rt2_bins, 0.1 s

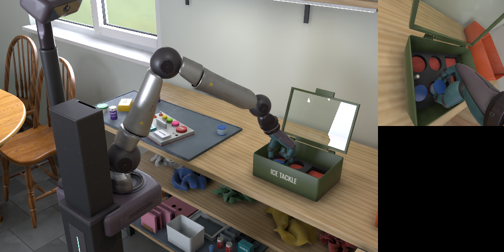R 471 -356 62, -20 3 -98, 72 -67 -17, 30, tips 15 24 124, 24 70 126, 6 69 125, -10 43 56, -21 42 51. Base. Camera -730 -1012 879, 67 60 -44, 66 -75 -2

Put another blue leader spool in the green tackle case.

0 128 128 127 128 128 128 213 128 128 128 128 128 128 128 128 128 128 128 128 128 128 128 128 128 128
